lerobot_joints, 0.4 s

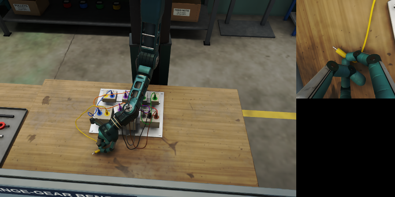R joints 22 4 70 -81 -33 -88, 459 -267 856, 29 -44 -85, -47 71 -53, 14, tips 0 29 106, 8 5 147, -6 4 148. Torso joints 825. Base. Camera 988 -69 1866, -63 3 -77, 5 100 0
{"j1.pos": 22.4, "j2.pos": 4.3, "j3.pos": 69.6, "j4.pos": -81.1, "j5.pos": -32.8, "j6.pos": -88.5, "grip.pos": 10, "thumb_x.pos": 0.0, "thumb_y.pos": 29.4, "thumb_z.pos": 106.2, "index_x.pos": 8.2, "index_y.pos": 4.7, "index_z.pos": 147.3, "middle_x.pos": -6.4, "middle_y.pos": 3.7, "middle_z.pos": 147.5, "t1.pos": 824.7, "forward.pos": 0.0, "left.pos": 0.0, "turn_left.pos": 0.0}

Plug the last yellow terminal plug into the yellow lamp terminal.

{"j1.pos": 22.4, "j2.pos": 2.5, "j3.pos": 77.9, "j4.pos": -71.5, "j5.pos": -34.3, "j6.pos": -100.1, "grip.pos": 0, "thumb_x.pos": 0.0, "thumb_y.pos": 29.4, "thumb_z.pos": 105.2, "index_x.pos": 3.5, "index_y.pos": 1.9, "index_z.pos": 144.6, "middle_x.pos": -0.1, "middle_y.pos": 0.1, "middle_z.pos": 143.8, "t1.pos": 824.7, "forward.pos": 0.0, "left.pos": 0.0, "turn_left.pos": 0.0}
